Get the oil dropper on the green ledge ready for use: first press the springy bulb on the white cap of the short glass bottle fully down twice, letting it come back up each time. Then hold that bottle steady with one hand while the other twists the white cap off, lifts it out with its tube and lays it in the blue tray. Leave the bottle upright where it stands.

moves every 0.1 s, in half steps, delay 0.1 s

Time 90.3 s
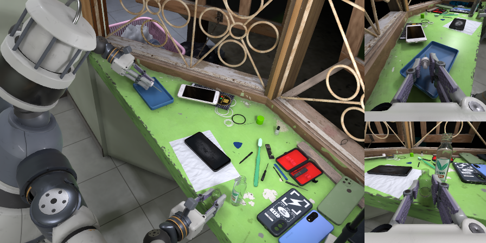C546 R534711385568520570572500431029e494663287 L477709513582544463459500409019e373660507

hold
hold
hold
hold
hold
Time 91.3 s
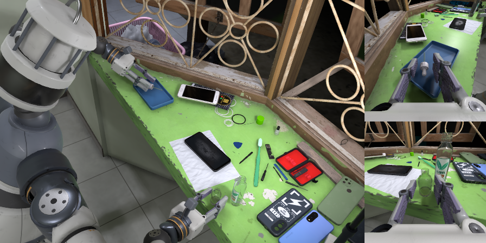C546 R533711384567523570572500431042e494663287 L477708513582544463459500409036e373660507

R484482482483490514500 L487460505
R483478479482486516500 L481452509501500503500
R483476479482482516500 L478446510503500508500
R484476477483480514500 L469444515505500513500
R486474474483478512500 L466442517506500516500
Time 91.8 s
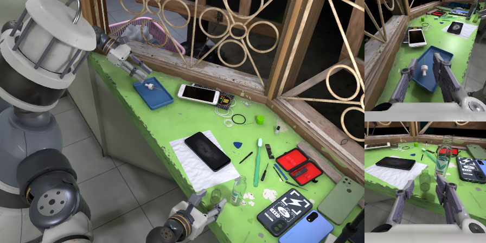C546 R530706379555542573580500440052e478663276 L472697515580548464459500409036e367656505

R487474470484478510500 L467450516507500514500
R490472469485480509500 L473458512506500511500
R492468465488478508500 L481472509505500509500
R490464458490474507500e459508488 L486480507501500507500
R491462456491474505500e463520490 L492488503
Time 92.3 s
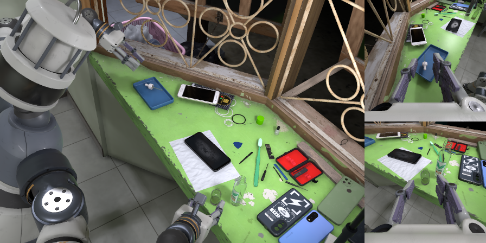C546 R527698371539553575589499455052e468660272 L466688518575556467460500409036e364654504

R490462458494474504500e472530494
R493470468494478504500e488528497
R495480478496484505500e496522500
R496492489497490503500e502514501 L500500500502500501500
hold
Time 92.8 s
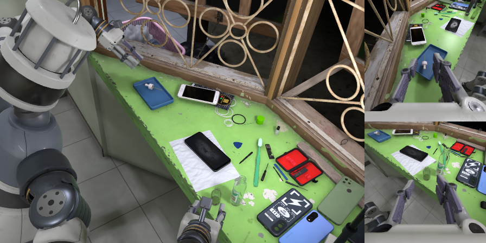C546 R526692364526557578595500469052e464665271 L466687518575557466459500409036e364654504

R498502499 L500500500
hold
hold
hold
hold
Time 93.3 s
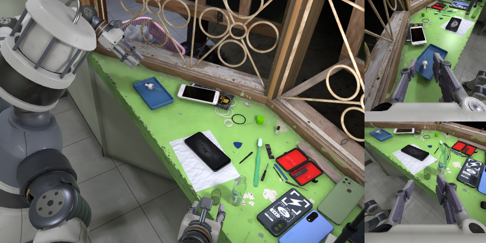C546 R526692364525557578595500470052e464665271 L466687518575557467459500409036e364654504

hold
hold
hold
hold
hold
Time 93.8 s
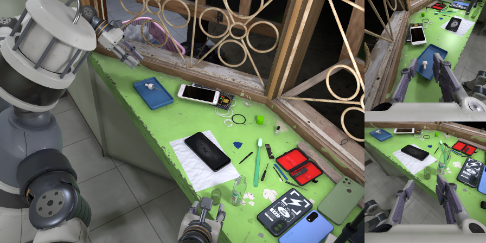C546 R526692364525557578595500470052e464665271 L466687518575557467459500409036e364654504

done
